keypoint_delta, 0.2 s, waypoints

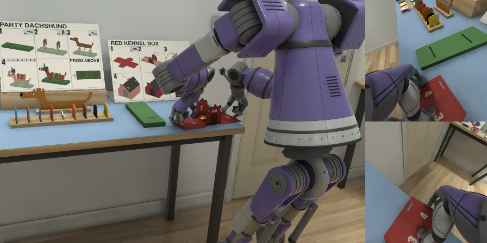R 254 564 1660, -37 93 -5, 75 33 57, 40, tips 15 9 116, 15 86 116, 6 43 74, -10 40 66. L 57 558 1530, 19 93 33, 81 -34 47, 41, tips 15 -9 115, 15 -87 116, 6 -44 74, -10 -41 66. Base. Camera 578, 3 34 94, 100 -9 0

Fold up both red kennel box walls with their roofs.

R499500500504502502497499497t500500500i500497500m500500500r500500500 L501500500497502499505499504t500501500i501505500m500500500r500500499 B500500500
